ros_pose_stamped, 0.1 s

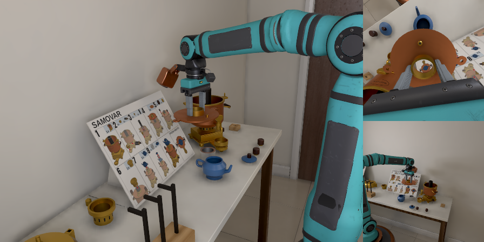R 557 -110 226, 0 1 -100, 3 100 1, 57. Camera -110 721 564, 63 -70 -33, -76 -65 -4
pose: {position: {x: 0.5569, y: -0.1098, z: 0.2258}, orientation: {x: 0.016, y: 1.000, z: 0.005, w: 0.000}}
gripper: {position: 0.0574}

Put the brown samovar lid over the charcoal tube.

pose: {position: {x: 0.5899, y: -0.1701, z: 0.2645}, orientation: {x: 0.059, y: 0.998, z: 0.000, w: 0.001}}
gripper: {position: 0.0515}
